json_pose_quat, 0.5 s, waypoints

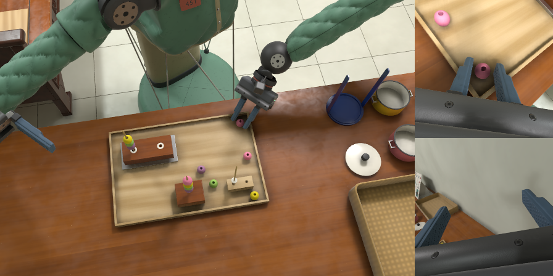R 561 -607 489, 93 37 -7, 38 -92 14, 110. L 515 -114 30, 23 -69 -69, -95 -31 0, 33. Camera 886 -469 1048, -34 22 -91, 56 83 -1
{"right": {"position": [0.561, -0.607, 0.489], "rotation": [0.081, -0.707, -0.189, -0.677], "gripper": 0.110}, "left": {"position": [0.515, -0.114, 0.030], "rotation": [0.232, 0.743, -0.539, 0.321], "gripper": 0.033}}

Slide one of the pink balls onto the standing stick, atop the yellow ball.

{"left": {"rotation": [0.235, 0.743, -0.537, 0.322], "gripper": 0.020}}
